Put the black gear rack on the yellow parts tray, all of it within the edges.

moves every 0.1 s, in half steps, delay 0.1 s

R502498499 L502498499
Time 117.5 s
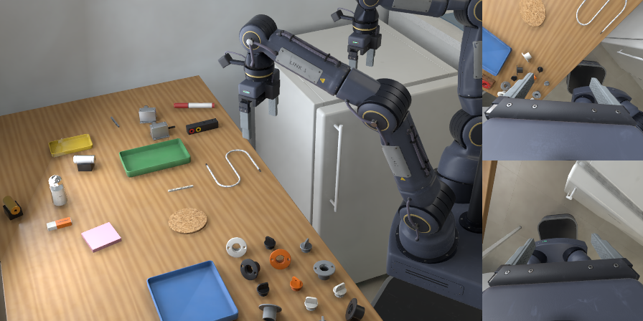C535 R578711656500600500554500584110e655669663 L505702575500600500554500584110e570674545

B501500502
B503500509
B507500518
B510501527
B513501536
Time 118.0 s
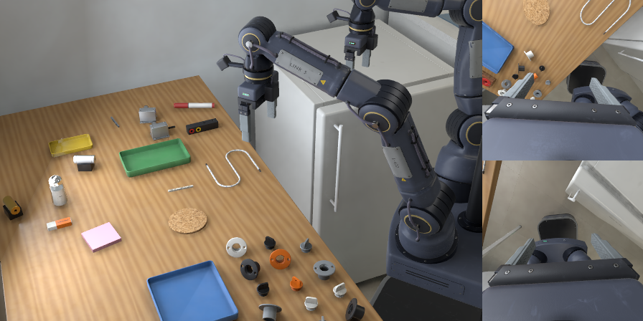C535 R574711654500600500551500586110e651669664 L504702571500600500551500586110e570674544

R502500499 B516501544
B519501552
B521502558
B524502566
B527502571
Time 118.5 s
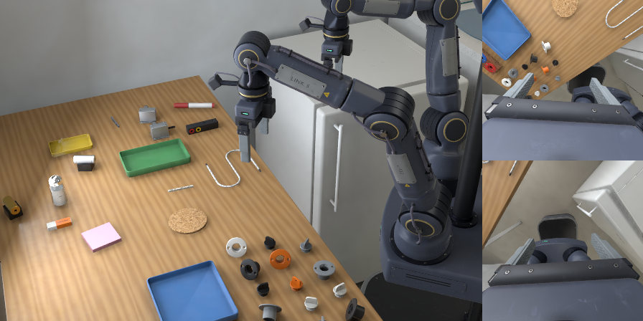C535 R555711644500600500534500594110e631669668 L501702549500600500534500594110e571674536

B528503575
B529503579
B530503582
B530503582
B530503583
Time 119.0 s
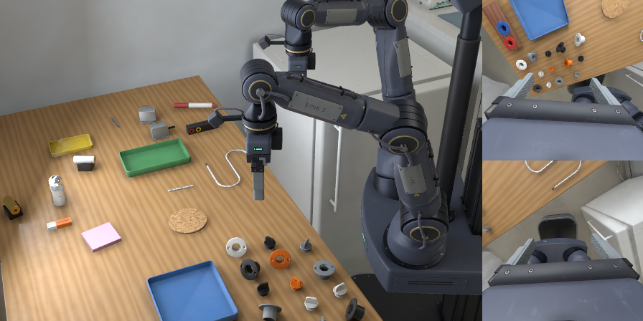C535 R529711623500600500506500600110e595669667 L504702516500600500506500600110e575674523

B531503585
B530503583
B529503580
B528503575
B527503572
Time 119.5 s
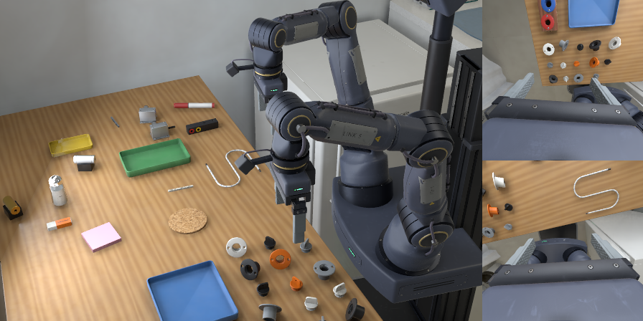C535 R509711593500600500476500597110e559669655 L517702483500600500476500597110e583674511

B524502566
B522502561
B520502554
B517501545
B513501537
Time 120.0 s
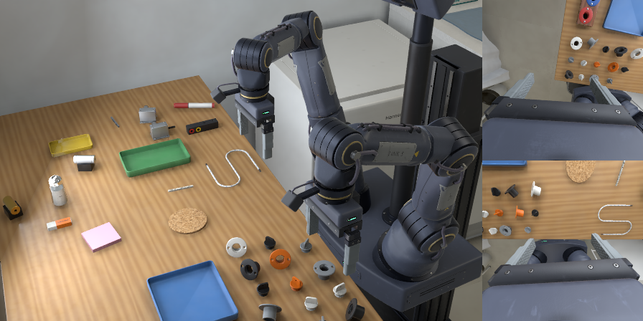C535 R500711565500600500454500589110e532669635 L535702461500600500454500589110e593674503

L502498504 B510501529
B508500520
B504500511
hold
hold
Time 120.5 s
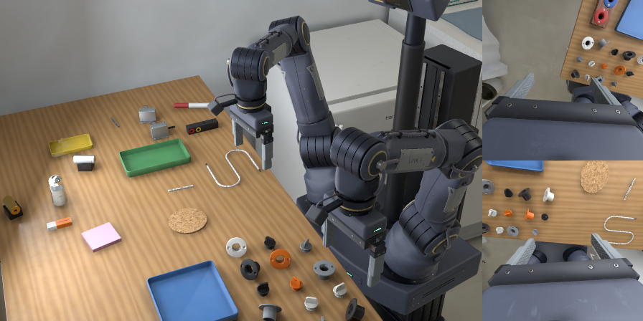C535 R499711557500600500448500585110e526669629 L540702456500600500448500585110e596674502

hold
hold
E498500
E484501
E457504
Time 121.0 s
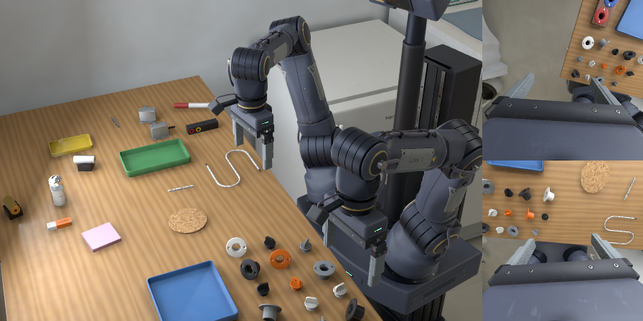C535 R500711557500600500448500585110e526669629 L540702456500600500448500585110e596674502

E423507
E391510
E368512
E356513
E357513
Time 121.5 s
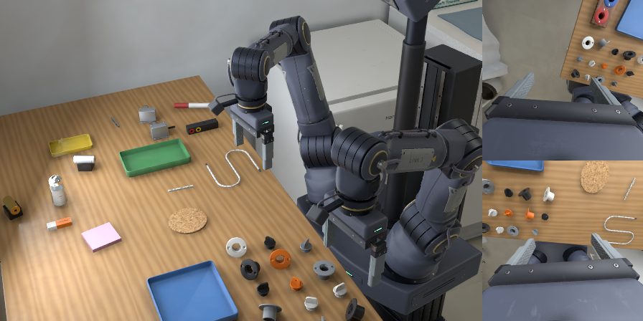C535 R500711557500600500448500585110e526669629 L540702456500600500448500585110e596674502

L502498502 E370512
E395510
E430506
hold
hold
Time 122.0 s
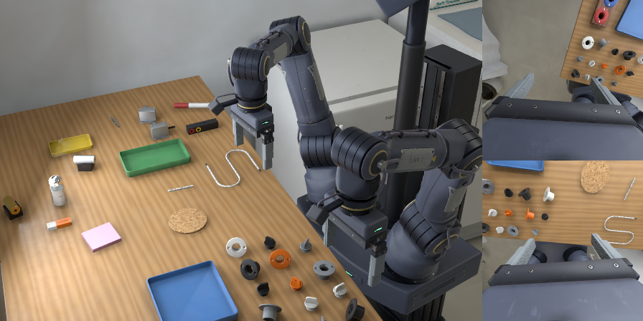C535 R500711557500600500448500585110e526669629 L540702456500600500448500585110e596674502

hold
hold
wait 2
R500500506500500500497
R495502521499500503500
R488506541496502506500
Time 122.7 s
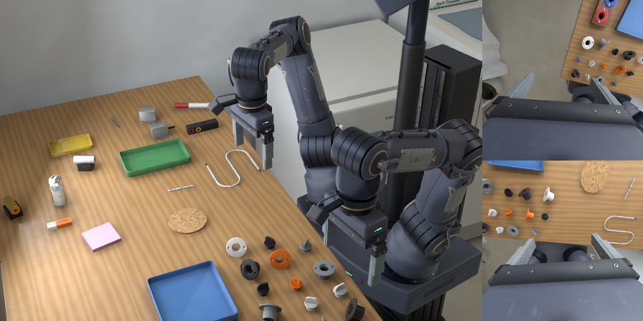C535 R499711558500600500448500585110e526669629 L540702456500600500448500585110e596674502

R478512568493502511495
R470516586494504513489
R467518595493504515500
R466518598493504515494
R467518600493504515500
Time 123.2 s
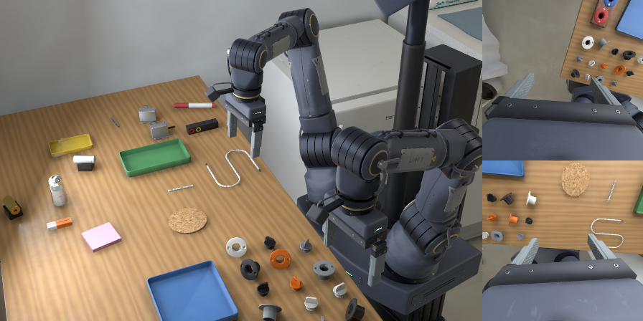C535 R493715576490599495450499587096e534671647 L540702456500600500448500585110e596674502

R466518603493504515494
R467518600493504515500
R465518601493504515494
R467518600493504515500
R468518602493504515494
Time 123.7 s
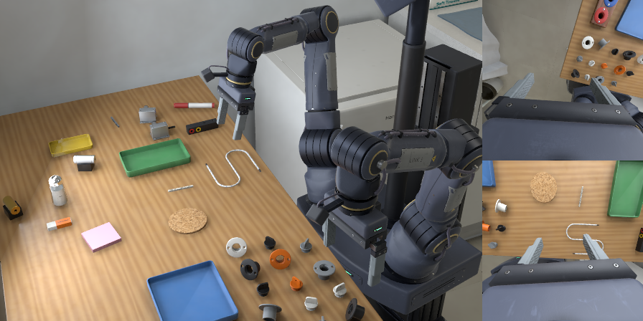C535 R484720602476597489453499588078e550677665 L540702456500600500448500585110e596674502

R468518602493504515500e550534543
R465516601494504517494e544534539
R466516598494504517500e540534534
R466518598493504515494e538532528
R466518603493504515500e533532526
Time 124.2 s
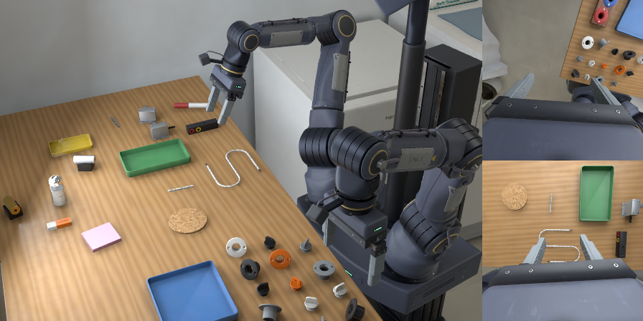C535 R474725628462591483456499590066e563686676 L540702456500600500448500585110e596673502

R466518598495504515494e526532524
R464518597493504515500e518532525
R462522598493504515494e512532527
R461524596494504517500e507534529
R457528595494506517494e499538532
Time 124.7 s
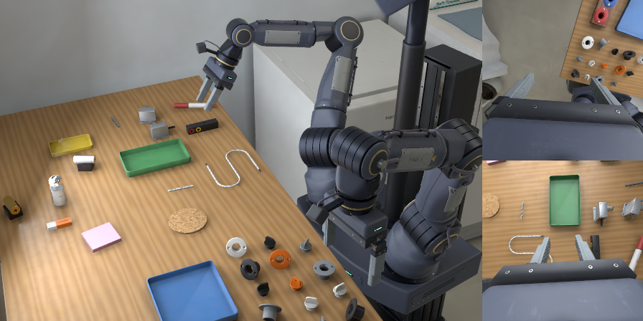C535 R464731655450584478459499591048e569695684 L540702456500600500448500585110e596674502

R454534588493506515500e489540534
R452540582493504515500
R447548569493504515500
R448552549495504515500
R456546525497504510500
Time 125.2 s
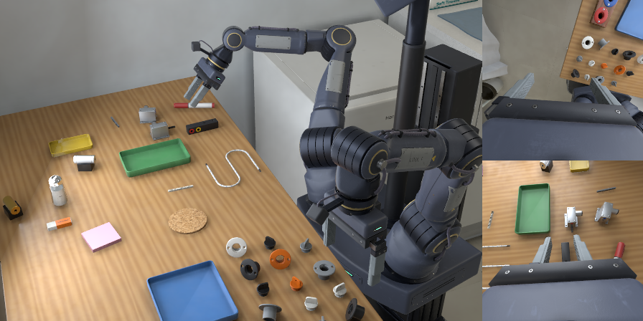C535 R452742677438574475463500593042e566706693 L540702456500600500448500585110e596674502

R471532507498502505497
R485516499499502503497
hold
hold
R501496497500500500497
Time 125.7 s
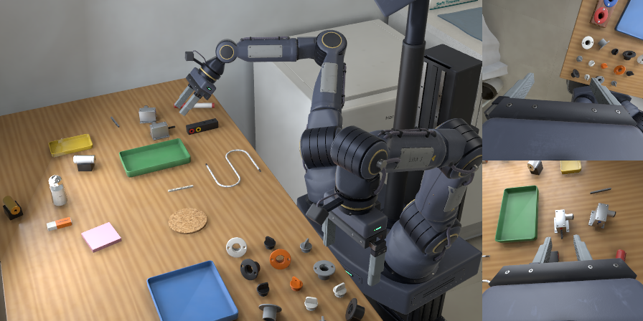C535 R445750681434571475464500593042e562710696 L540702456500600500448500585110e596674502

hold
R502498499
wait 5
R502496499
hold
hold
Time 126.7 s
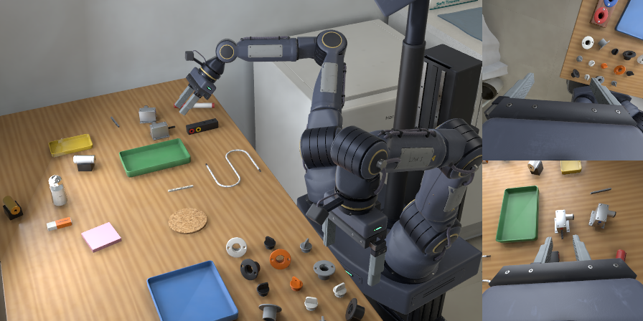C535 R445749681434571474464500593039e562710696 L540702456500600500448500585110e596674502

hold
R496510495500500500495
R488524490501500502488
R478534487
R475540486502500499492
R478536487
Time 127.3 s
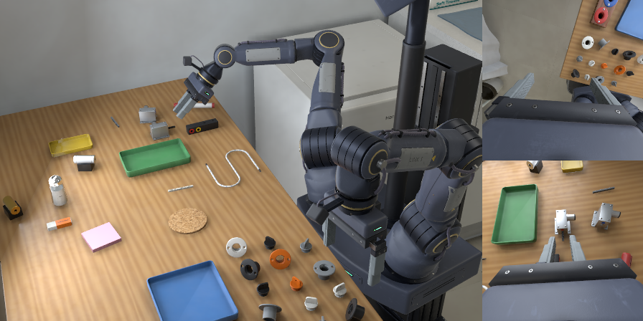C535 R442754679434570475464500593027e559711697 L540702456500600500448500585110e596674502

R482528492500500500497
R487520494e486512507
R492514496e489510506
R497506497e494502502
Re498500501
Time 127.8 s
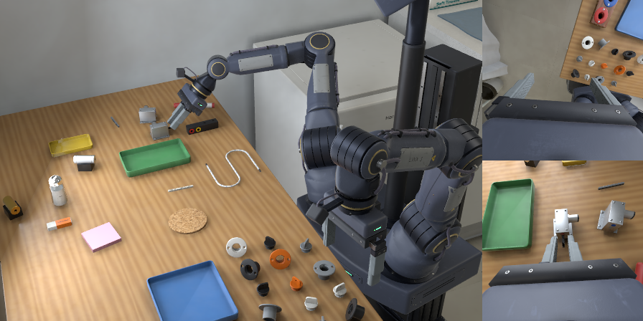C535 R437761677434571475464500593020e554712698 L540702456500600500448500585110e596674502

hold
R502498499500500500480
hold
hold
hold
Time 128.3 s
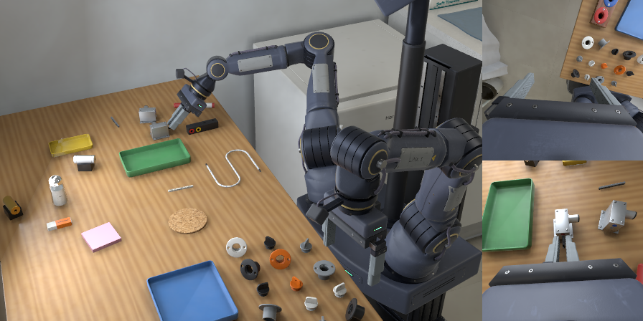C535 R437762677434571475464500593005e553712699 L540702456500600500448500585110e596673502

hold
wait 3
R511498502
R522498507
R527498509
R524498508501500502510
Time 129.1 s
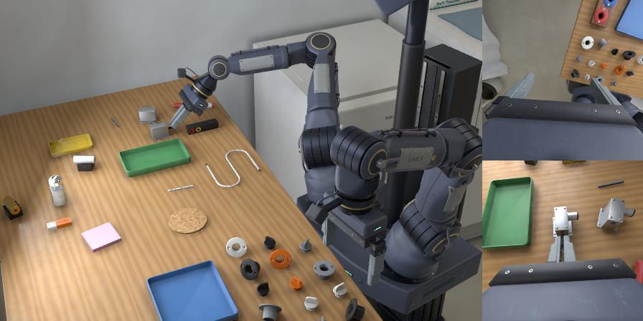C535 R439762678434571475464500593005e555713699 L540702456500600500448500585110e596673502

R515498505
R507498502
hold
R499498498
R488500496
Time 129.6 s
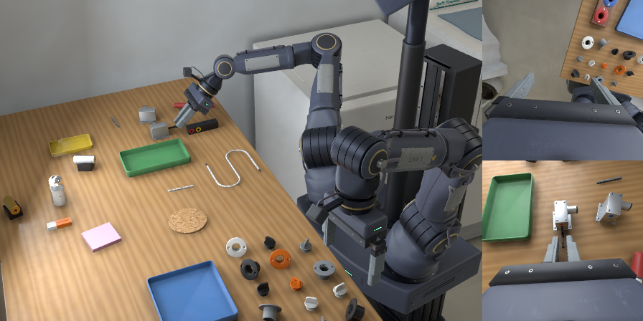C535 R442762679434570475464499593015e559713698 L540702456500600500448500585110e596673502

R478500491
R477498489
R482496492
R490498497
hold
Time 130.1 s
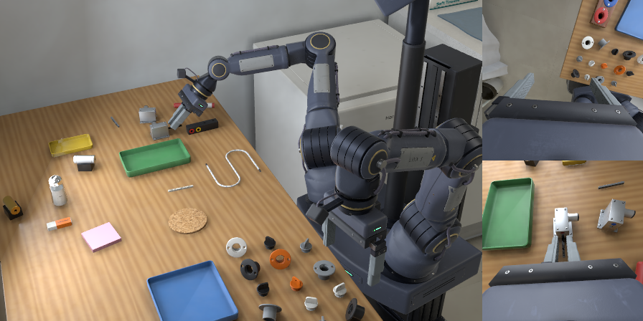C535 R437762677434571475464499593015e554712698 L540702456500600500448500585110e596673502

hold
R504498499500500500485
hold
R502498499
hold
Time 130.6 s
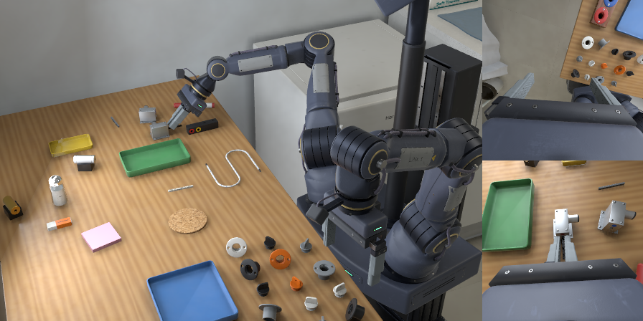C535 R437762677434571475464499593005e553712698 L540702456500600500448500585110e596673502

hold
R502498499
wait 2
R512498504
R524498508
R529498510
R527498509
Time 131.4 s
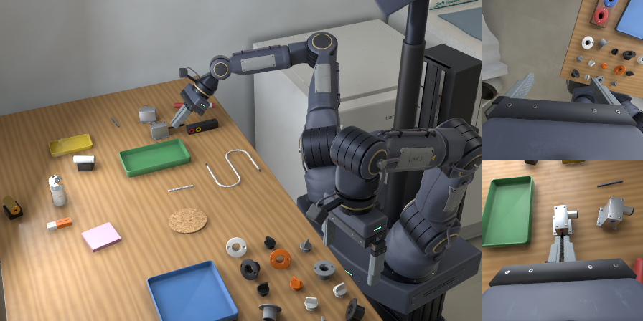C535 R441762678434571475464499593005e557713698 L540702456500600500448500585110e596673502

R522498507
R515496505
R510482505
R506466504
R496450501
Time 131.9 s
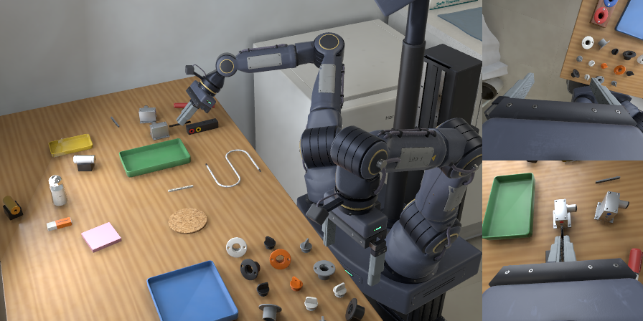C535 R444759680434571475464500593005e561713698 L540702456500600500448500585110e596674502

R482444498500502500500
R452456490500504500500
R423472482500506500500e424478492
R404488478500508500500e407482490
R397494477500510500500e400486484
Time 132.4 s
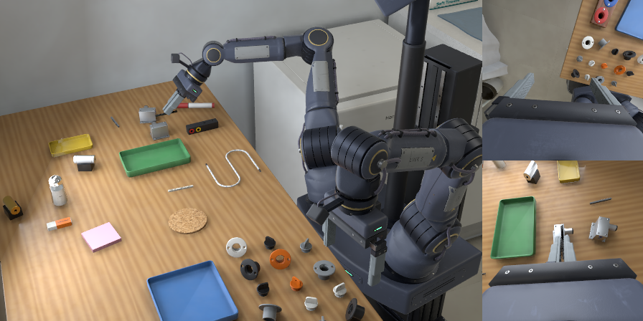C535 R429749677433571477468500595005e546707695 L540702456500600500448500585110e596674502

R397498475501510502500
R397498477501508502500
R393498476501508502500
R395498475500510500500
R395498475501510502500
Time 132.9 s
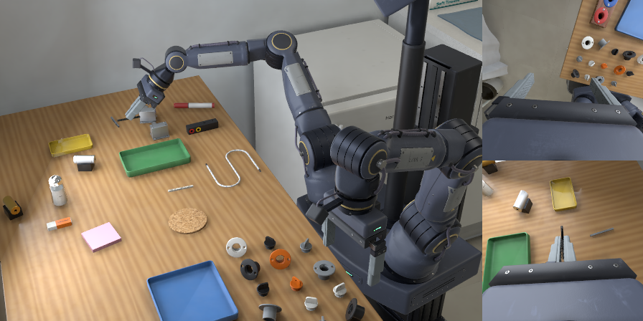C535 R404749671432571482474500597005e524707691 L540702456500600500448500585110e596674502

R395500475501510502500
R395504477501510502500
R397508477500508500500
R402516477500508500500
R413526479503508501500
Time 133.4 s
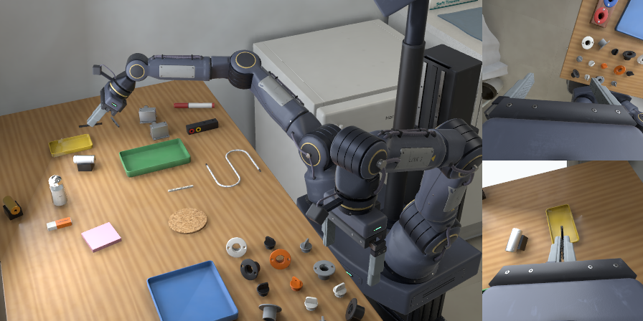C535 R375750665431571486481501598005e496716679 L540702456500600500448500585110e596674502

R439532485503506501500
R469532492501504502500
R489520500
hold
hold
